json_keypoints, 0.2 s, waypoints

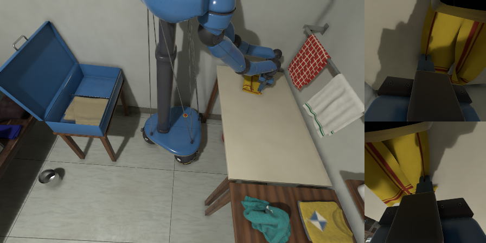R 598 55 293, 0 0 -100, 95 -31 0, 2. L 643 182 293, 1 0 -100, -95 32 0, 2. Base. Camera -56 -966 1215, 6 58 -81, 99 3 10
{"right": {"points": [597.5, 55.3, 413.3, 587.1, 58.7, 293.3, 608.2, 51.7, 293.3]}, "left": {"points": [642.6, 182.1, 413.3, 632.7, 185.7, 293.2, 653.7, 178.7, 293.4]}, "base": [0.0, 0.0, 0.000]}

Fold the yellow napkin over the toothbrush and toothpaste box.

{"right": {"points": [596.3, 55.3, 410.9, 584.4, 58.9, 290.9, 607.3, 51.3, 290.9]}, "left": {"points": [641.6, 182.7, 410.9, 630.5, 186.8, 290.9, 653.3, 179.2, 290.9]}, "base": [0.1, 0.0, 0.000]}
